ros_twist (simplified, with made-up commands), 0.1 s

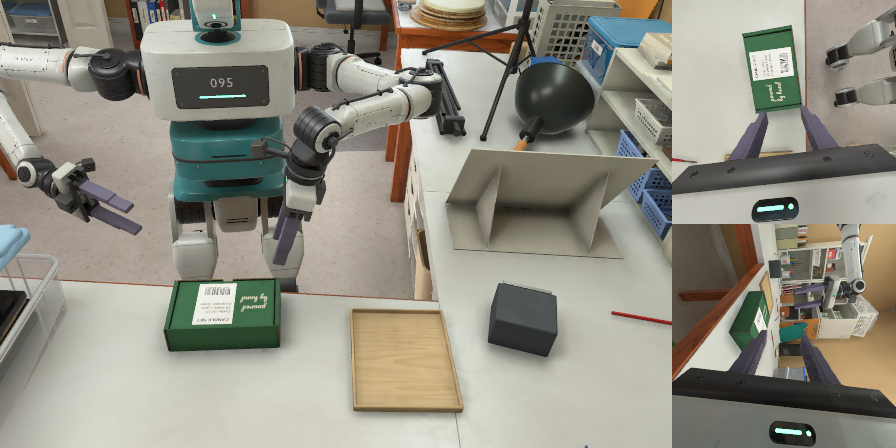R 344 -205 173, 58 81 -10, 21 -2 98, 60. L 496 92 195, -2 -26 -97, -100 9 0, 60. Base. Camera 1276 44 871, -77 15 -62, 17 99 4

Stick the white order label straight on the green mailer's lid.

finished: true
